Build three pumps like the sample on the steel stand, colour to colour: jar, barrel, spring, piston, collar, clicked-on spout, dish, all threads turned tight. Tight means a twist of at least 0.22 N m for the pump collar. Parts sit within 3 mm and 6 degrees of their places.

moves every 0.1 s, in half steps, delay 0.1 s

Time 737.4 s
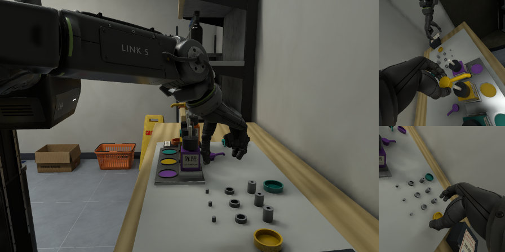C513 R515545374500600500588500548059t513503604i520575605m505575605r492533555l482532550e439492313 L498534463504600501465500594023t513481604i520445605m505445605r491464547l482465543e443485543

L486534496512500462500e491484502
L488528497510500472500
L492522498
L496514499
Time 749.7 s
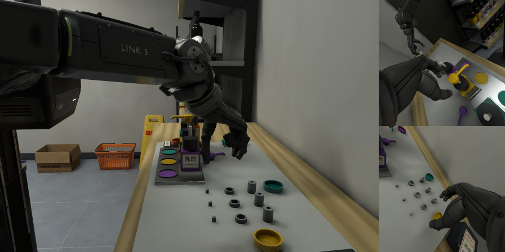C513 R515545374500600500588500548059t513503604i520575605m505575605r492533555l482532550e439492313 L506534469499600500512500599041t512487604i520434605m506434605r492466555l482467550e453492534

L560600530501506498500
L538622520501506498500e525560469
L523628514e522560471
L512620509501504498500e517556474
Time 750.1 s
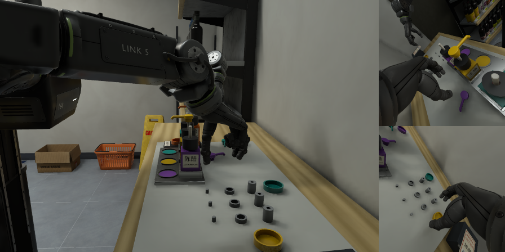C513 R515545374500600500588500548059t513503604i520575605m505575605r492533555l483532550e439492313 L517551474499600500515500599042t512488604i520434605m506433605r492466555l482467550e458502529

L505604505501506498500
L499580504
L498554501501504498500
L498530501
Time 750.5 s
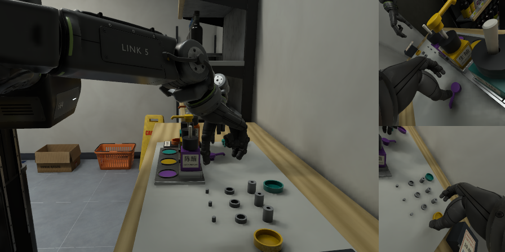C513 R515545374500600500588500548059t513503604i520575605m505575605r492533555l482532550e439492313 L518568475500600500518500598042t512488604i520434605m506433605r492466555l482467550e459510526

hold
L498504501
hold
hold
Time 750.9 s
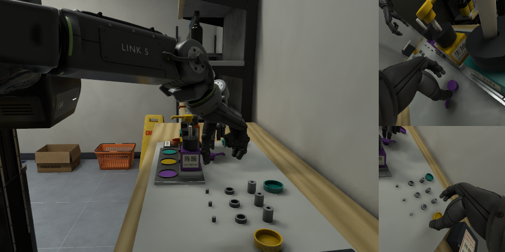C513 R515545374500600500588500548059t513503604i520575605m505575605r492533555l483532550e439492313 L518571475500600500519500598042t512488604i520434605m506433605r492466555l482467550e459511525

hold
L498510501
L498524501
L498540501
L498546499
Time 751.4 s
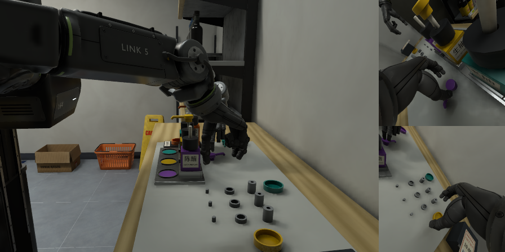C513 R515545374500600500588500548059t513503604i520575605m505575605r492533555l482532550e439492313 L518575475500600500519500598042t512488604i520434605m506433605r492466555l482467550e459513525

L498538499
L498524499
L498512501
hold
